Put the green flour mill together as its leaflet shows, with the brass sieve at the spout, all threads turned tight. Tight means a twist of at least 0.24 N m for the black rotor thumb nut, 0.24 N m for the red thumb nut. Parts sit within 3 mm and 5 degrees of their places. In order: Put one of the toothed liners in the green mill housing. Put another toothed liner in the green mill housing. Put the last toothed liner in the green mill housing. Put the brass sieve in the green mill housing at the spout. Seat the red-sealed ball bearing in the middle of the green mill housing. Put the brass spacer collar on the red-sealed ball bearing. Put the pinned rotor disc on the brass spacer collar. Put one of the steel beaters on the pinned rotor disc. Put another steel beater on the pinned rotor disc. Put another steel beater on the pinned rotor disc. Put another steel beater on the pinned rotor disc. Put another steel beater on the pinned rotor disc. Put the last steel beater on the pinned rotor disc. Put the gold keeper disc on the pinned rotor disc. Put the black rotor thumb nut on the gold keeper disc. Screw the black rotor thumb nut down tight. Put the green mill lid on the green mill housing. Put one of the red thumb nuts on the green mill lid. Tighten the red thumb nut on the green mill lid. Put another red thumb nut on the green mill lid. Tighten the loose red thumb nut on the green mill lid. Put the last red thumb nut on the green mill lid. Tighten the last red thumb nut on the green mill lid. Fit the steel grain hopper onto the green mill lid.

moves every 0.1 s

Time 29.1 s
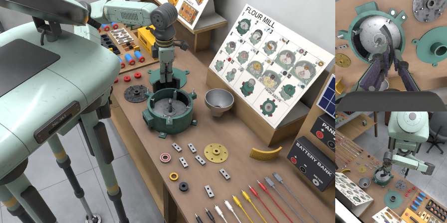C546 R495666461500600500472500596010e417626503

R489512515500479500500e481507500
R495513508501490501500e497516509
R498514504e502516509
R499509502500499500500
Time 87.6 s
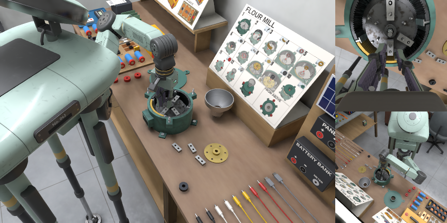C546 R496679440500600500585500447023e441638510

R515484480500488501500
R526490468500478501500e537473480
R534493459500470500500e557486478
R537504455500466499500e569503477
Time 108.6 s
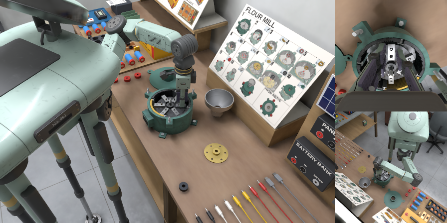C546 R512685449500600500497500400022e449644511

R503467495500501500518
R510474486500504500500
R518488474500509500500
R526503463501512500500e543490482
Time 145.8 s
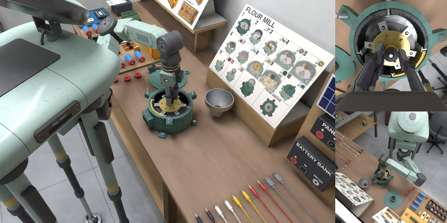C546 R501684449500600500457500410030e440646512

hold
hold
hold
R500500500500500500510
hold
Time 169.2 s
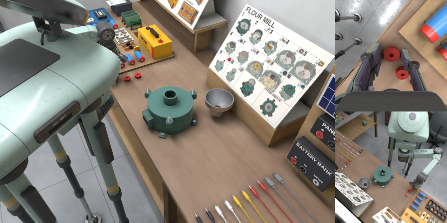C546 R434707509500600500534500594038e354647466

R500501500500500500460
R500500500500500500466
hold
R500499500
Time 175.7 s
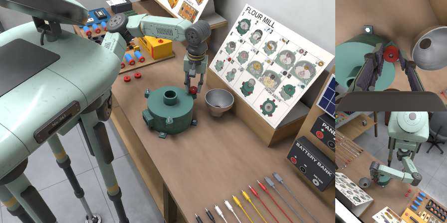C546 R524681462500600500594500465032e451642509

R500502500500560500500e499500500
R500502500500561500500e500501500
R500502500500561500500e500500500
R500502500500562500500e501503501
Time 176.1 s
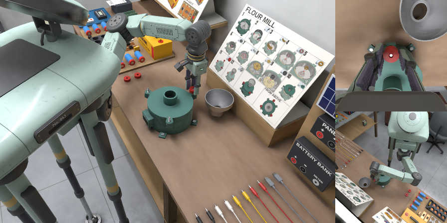C546 R524681461500600500533500406032e450642509

R500502500500558500500
R500502500500536500500
R500502500500515500500
hold
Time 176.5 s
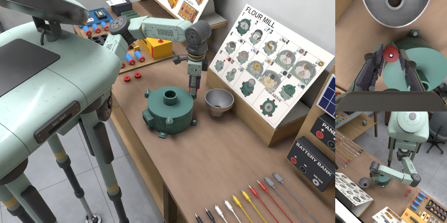C546 R524681461500600500479500402032e452645510

hold
R500502500500500500510
hold
hold
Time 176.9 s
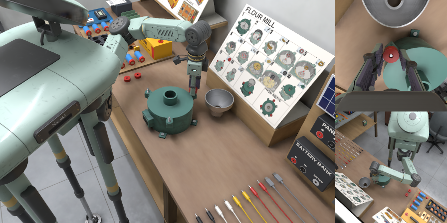C546 R524682461500600500478500402038e452645510

hold
R500500500500496500500
R500500500500477500500
R500500500500457500500e490480496
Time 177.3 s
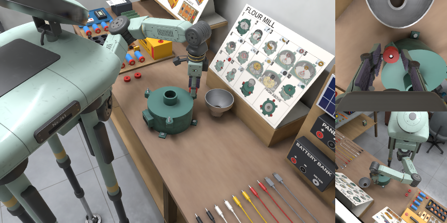C546 R524682461500600500493500400042e452644510

R500499500500448500500
R500499500500445499500
R500500500500444499500e492484495
R500500500499445500500e495491497
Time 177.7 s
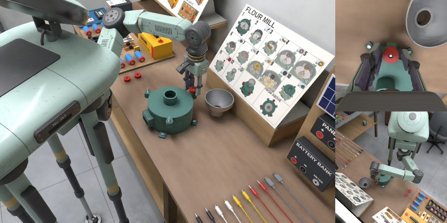C546 R524682461500600501566500425042e447635507

R500500500499445500500e498497499
R500500500500445500500e498497499
R500499500500444500500e500501501
R500499500500446500500e500500500
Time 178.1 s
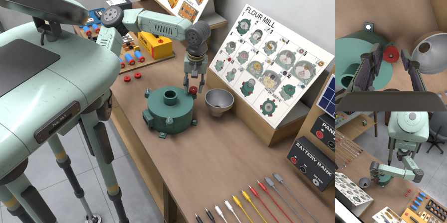C546 R524682461500600500600500498042e447633507

R500500500500445500500e500500500
R500500500500445500500e500502501
R500500500500444500500e500500500
R500500499500445500500e501502501
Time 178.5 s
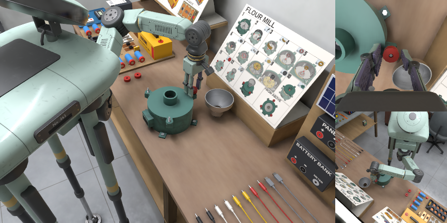C546 R524682462500600500570500571042e447633507

R500500499500444500500e500500500
R500500500500446500500e500500500
R500500500500445500500e500501501
R500500500500445500500e499499500
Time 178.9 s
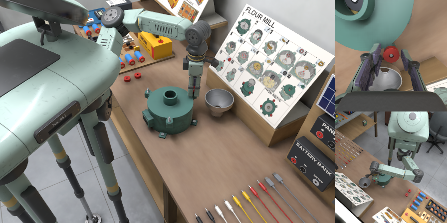C546 R524682461500600500496500600042e447634507

R500500500500444500500e500502501
R500500500500444500500e499500500
R500500500500444500500e500500500
R500500500500444500500e500502501
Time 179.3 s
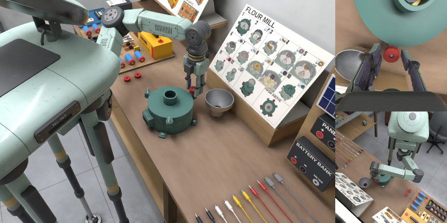C546 R524682461500600500423500564042e447634507

R500499500500445500500e500499500
R500500500500444500500e501502501
R500500500500445500500e498495498
R500500500500449500460e497492497
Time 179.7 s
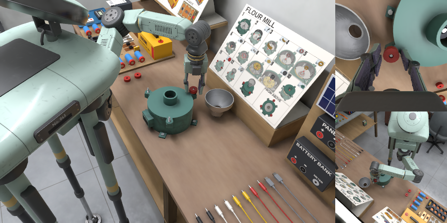C546 R524682461500600500401500488042e447633507

R500499500500467500460
R500500500500489500460
R500501500500498500464
hold
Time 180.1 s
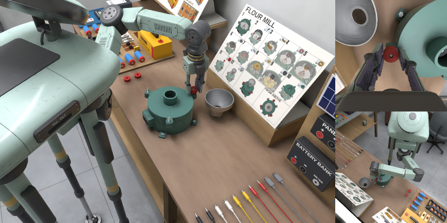C546 R524681461500600500409500460033e446631506

hold
R500500501500505500500
R500501501500525500500e505515506
R500501500500547500500
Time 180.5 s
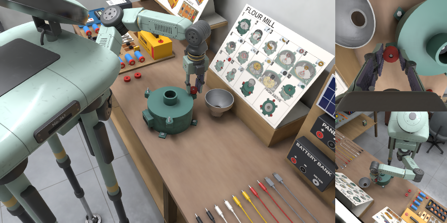C546 R524681461500600500404500473032e447633507

R500501500500559500500
R501501500500561500500
R501501501500560500500e505513503
R501501500500561500500e499502501
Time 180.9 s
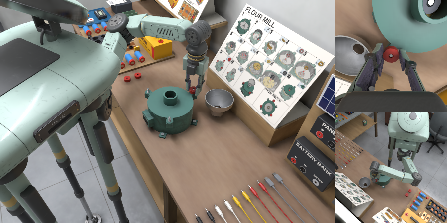C546 R524681461500600500418500557032e451642509

R501501500500562500500e501501500
R501501500500561500500e500500500
R501501500500560500500e499497499
R501501500500561500500e499499500
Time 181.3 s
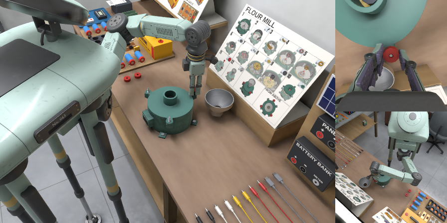C546 R524681462500600500494500600032e450642509

R501501500500560500500e499498500
R501501499500561500500e501502501
R501501499500560500500e500500500
R501501499500561500500e501501500
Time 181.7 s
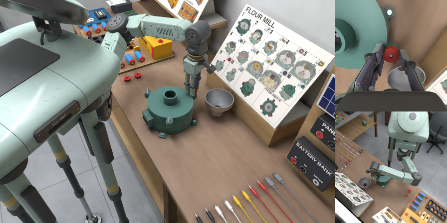C546 R524681462500600500574500568032e451642509

R501501499500561500500e499501501
R500501499500561500500e499499500
R500501499500562500500e501503501
R500501499500561500500e500500500
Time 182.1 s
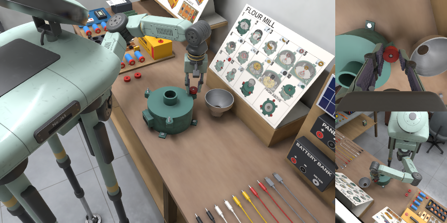C546 R524682462500600500599500484032e451642509

R500501499500560500500e501502500
R500501499500561500500e500500500
R500501499500562500500e500500500
R500501499500561500500e501501500
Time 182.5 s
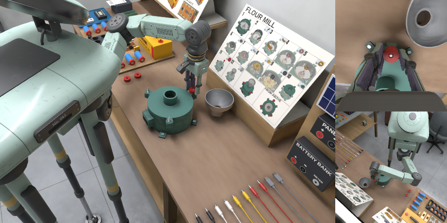C546 R524682461500600500549500413032e451642509

R499501499500560500500e501504501
R499501500500556500500e500503501
R500501500500536500500
R500501500500513501500
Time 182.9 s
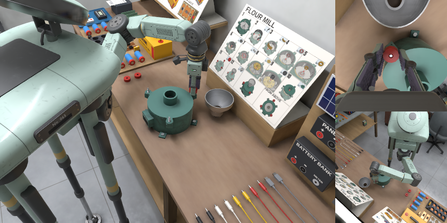C546 R524682461500600500477500403032e451643510

hold
R500501500500500500500
R500500500500500500510
hold
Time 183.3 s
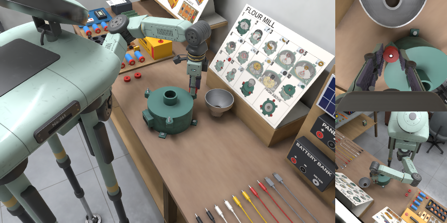C546 R524682461500600500475500403032e451644510

hold
hold
R500500500500496500500
R500500500500477500500
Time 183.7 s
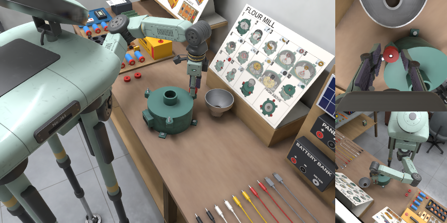C546 R524682461500600500477500403042e451643510

R499500500500456500500e490479495
R499500500500446500500
R500500500500445500500
R501500500500444500500e495490497
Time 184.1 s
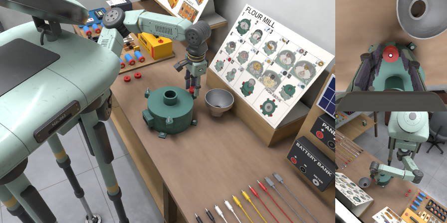C546 R524682461500600500548500412042e447634507

R500500500500445499500e499502501
R500500500500445499500e499501500
R500500500500445500500e500502501
R500500500499444500500e500500500
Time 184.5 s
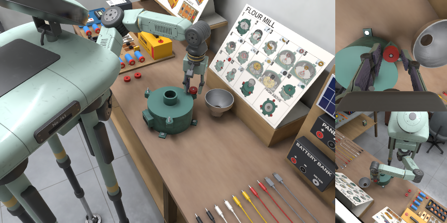C546 R524682461500600501597500476042e447634507

R500500500499445500500e500500500
R500500500500445500500e501502501
R500500500500444500500e500500500
R500500500500445500500e500501500
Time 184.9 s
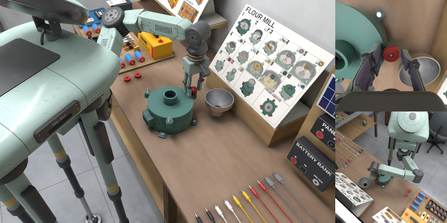C546 R524682461500600500584500554042e447634507

R500500500500444500500e500500500
R500500500500444500500e500500500
R500500500500444500500e500501501
R500500500500445500500e499498499
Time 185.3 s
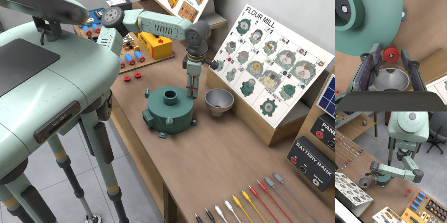C546 R524682461500600500516500599042e447634507

R500500500500444500500e499498499
R500500500500443500500e498496499
R500500500500444500500e500500500
R500500500500444500500e500500500
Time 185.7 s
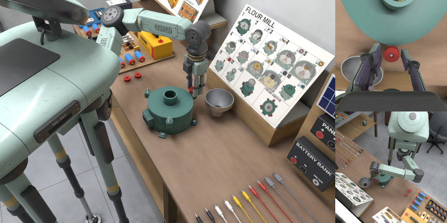C546 R524682461500600500438500579042e447633507

R500500500500444500500e500501500
R500499500500445500500e500501501
R500500500500444500500e499498500
R500500500500445500500e500500500
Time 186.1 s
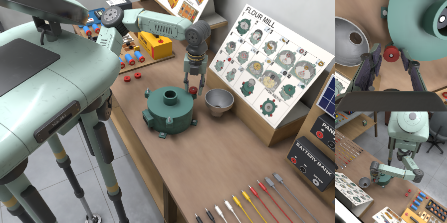C546 R524682461500600500400500507042e447633507

R500500500500449500460e499498499
R500500500500467500460
R500500500500488500460
hold
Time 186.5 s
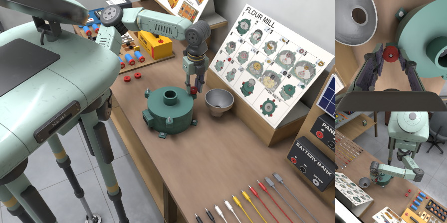C546 R524682461500600500409500459033e446632506

hold
hold
R501500500500504500500
R501500500500525500500
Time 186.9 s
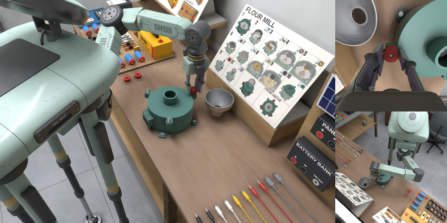C546 R524682461500600500408500461032e447632506

R501500500500548500500
R501500500500558500500e512528509
R501500500500561500500e510526508
R501500500500562500500e505512503
